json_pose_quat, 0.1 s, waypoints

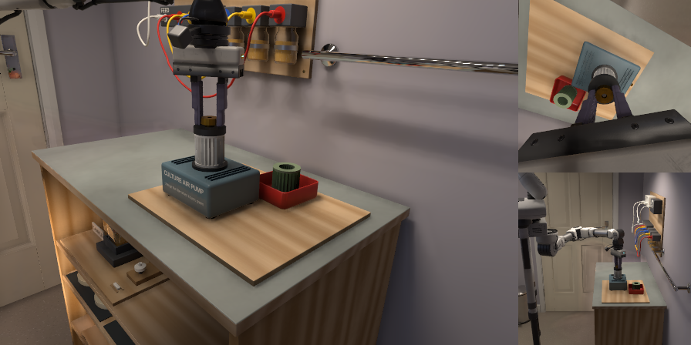R 701 0 164, 0 0 -100, -37 93 0, 28. Camera 211 -383 294, 82 46 -35, 51 -86 4
{"arm": {"position": [0.701, 0.000, 0.164], "rotation": [0.000, -0.189, 0.982, -0.001], "gripper": 0.028}}

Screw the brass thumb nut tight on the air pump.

{"arm": {"position": [0.700, 0.000, 0.165], "rotation": [-0.001, -0.185, 0.983, -0.001], "gripper": 0.050}}
